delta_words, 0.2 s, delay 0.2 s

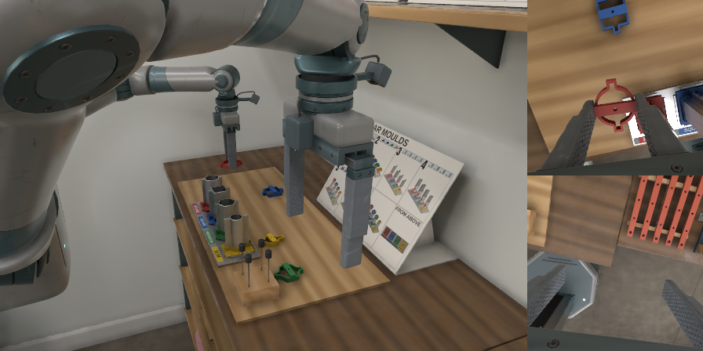R 69 296 489, 0 100 0, 42 0 -91, 128. L -113 502 1251, 1 100 1, 25 1 -97, 52. Base. Camera 638, -1 41 91, 100 2 0

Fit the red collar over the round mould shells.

R right 0 tipaway 0 L left 45 up 6 near 63 tipnear 1 ccw 5 tipleft 1 close 9 B500500500
